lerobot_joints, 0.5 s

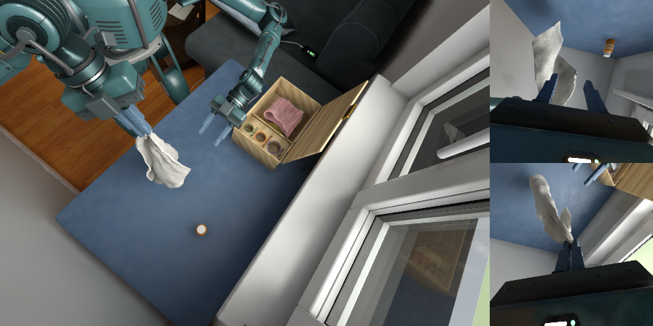R joints 107 46 -66 110 95 -100 93, 448 -162 1149, 42 17 -89, 39 85 35, 3. L joints 60 45 -71 110 102 -31 -36, 460 -2 935, 20 -90 -38, 98 21 0, 50. Torso joints 337. Base. Camera 693 -198 1576, -15 33 -93, 64 75 17
{"right_j1.pos": 106.7, "right_j2.pos": 46.2, "right_j3.pos": -66.4, "right_j4.pos": 109.6, "right_j5.pos": 95.1, "right_j6.pos": -99.8, "right_j7.pos": 93.5, "right_grip.pos": 3, "left_j1.pos": 60.1, "left_j2.pos": 45.4, "left_j3.pos": -71.2, "left_j4.pos": 109.6, "left_j5.pos": 102.1, "left_j6.pos": -31.4, "left_j7.pos": -35.7, "left_grip.pos": 45, "t1.pos": 336.7, "forward.pos": 0.0, "left.pos": 0.0, "turn_left.pos": 0.0}

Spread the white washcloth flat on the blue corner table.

{"right_j1.pos": 106.8, "right_j2.pos": 46.2, "right_j3.pos": -66.3, "right_j4.pos": 109.5, "right_j5.pos": 95.1, "right_j6.pos": -99.8, "right_j7.pos": 93.3, "right_grip.pos": 0, "left_j1.pos": 62.1, "left_j2.pos": 42.2, "left_j3.pos": -72.8, "left_j4.pos": 106.8, "left_j5.pos": 101.4, "left_j6.pos": -30.9, "left_j7.pos": -34.6, "left_grip.pos": 42, "t1.pos": 336.0, "forward.pos": 0.0, "left.pos": 0.1, "turn_left.pos": 0.0}
